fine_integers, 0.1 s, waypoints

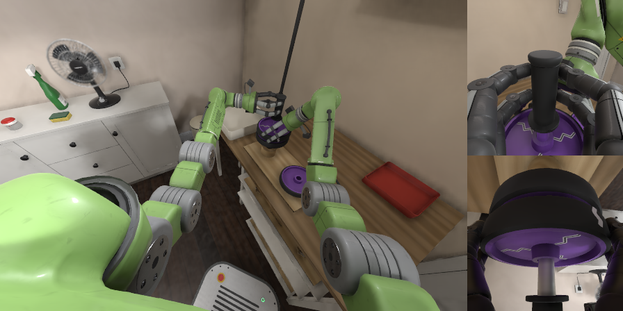R 707 58 174, 27 47 -84, -88 48 -1, 126, tips 19 -75 145, 18 75 145, -18 84 141, -18 -83 141. L 715 81 296, 19 -98 0, -98 -19 0, 25, tips 18 20 146, 18 -21 146, -18 -21 145, -18 20 145. Base. Camera 108 31 636, 61 25 -75, 38 -92 0
70652,5773,17394,-13346,22515,3881,12610,1877,-7519,14502,1842,7538,14481,-1842,8357,14059,-1842,-8313,14070,71453,8150,29572,13494,-11114,13517,2494,1842,1975,14555,1842,-2119,14554,-1842,-2110,14540,-1842,1995,14505,0,0,0

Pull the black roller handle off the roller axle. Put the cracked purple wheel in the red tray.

70677,5808,17233,-13344,22543,3903,11987,1843,-4031,15030,1842,2050,14850,-1842,2230,14828,-1842,-2156,14888,71515,8203,33987,13614,-11021,13502,1053,1842,-1085,12895,1842,2171,11928,-1842,2169,11918,-1842,-2073,12034,4,0,3
